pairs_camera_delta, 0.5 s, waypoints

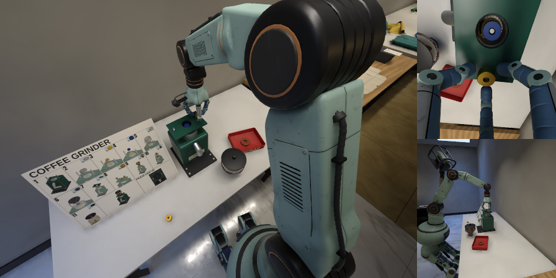R -45 -102 644, 1 59 80, -22 -78 58, 34, tips 0 -25 146, 22 12 146, -22 12 146. Base. Head -22 53. Camera 1452, 0 -60 -80

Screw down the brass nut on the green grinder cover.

position x=+0 y=+0 z=+0 rotation rx=-0.3 ry=-40.9 rz=-54.9 grip=+1 thumb thumb_x=+0 thumb_y=+0 thumb_z=+0 index index_x=+1 index_y=+0 index_z=+0 middle middle_x=+0 middle_y=+0 middle_z=+0 | base forward=+0 left=+0 turn_left=+0.0
